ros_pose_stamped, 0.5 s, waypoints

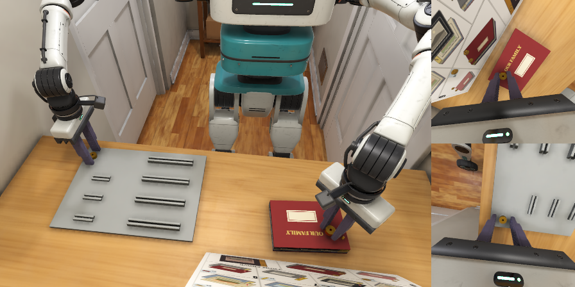R 400 -490 21, 0 0 -100, 100 -2 0, 40. L 599 148 59, 0 0 -100, -76 -64 0, 21. Base. Camera 902 -75 686, -65 -7 -76, -8 100 -2
right_pose: {position: {x: 0.4001, y: -0.4904, z: 0.0208}, orientation: {x: 0.716, y: 0.698, z: 0.002, w: 0.001}}
right_gripper: {position: 0.0399}
left_pose: {position: {x: 0.5993, y: 0.1481, z: 0.0593}, orientation: {x: -0.907, y: 0.422, z: -0.001, w: 0.001}}
left_gripper: {position: 0.0210}
base: {forward: 0.0000, left: 0.0000, turn_left: 0.000}

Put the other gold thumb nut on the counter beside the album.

right_pose: {position: {x: 0.4002, y: -0.4900, z: 0.0212}, orientation: {x: 0.716, y: 0.698, z: 0.001, w: 0.001}}
right_gripper: {position: 0.0000}
left_pose: {position: {x: 0.6050, y: 0.1820, z: 0.0493}, orientation: {x: -0.907, y: 0.422, z: -0.001, w: 0.000}}
left_gripper: {position: 0.0130}
base: {forward: -0.0001, left: 0.0001, turn_left: 0.000}
